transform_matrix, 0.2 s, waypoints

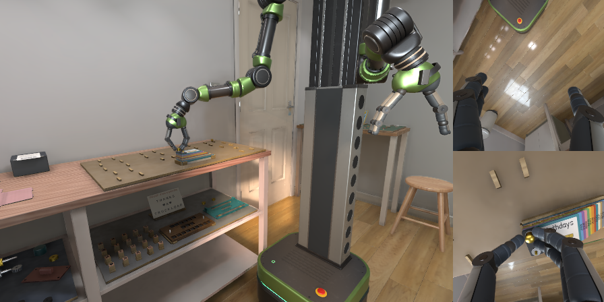R 528 -394 88, 0 0 -100, -98 22 0, 13, tips 0 -16 146, 12 14 147, -12 15 147. L 321 391 213, 0 0 -100, -58 82 0, 126, tips 0 75 145, 12 -74 147, -12 -74 147. Base. Camera 1018 529 295, -63 -75 -22, -76 65 -3
right matrix: -0.221 -0.975 -0.003 0.528 -0.975 0.221 -0.002 -0.394 0.003 0.003 -1.000 0.088; gripper: 0.013; thumb: 0.000 -0.016 0.146; index: 0.012 0.014 0.147; middle: -0.012 0.015 0.147
left matrix: -0.815 -0.579 0.000 0.321 -0.579 0.815 0.002 0.391 -0.001 0.002 -1.000 0.213; gripper: 0.126; thumb: 0.000 0.075 0.145; index: 0.012 -0.074 0.147; middle: -0.012 -0.074 0.147
base: 0.000 0.000 0.000

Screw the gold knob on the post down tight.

right matrix: 0.057 -0.998 -0.003 0.528 -0.998 -0.057 -0.003 -0.394 0.003 0.004 -1.000 0.092; index: 0.012 0.014 0.146
left matrix: -0.807 -0.590 -0.001 0.321 -0.590 0.807 0.003 0.391 -0.001 0.003 -1.000 0.213
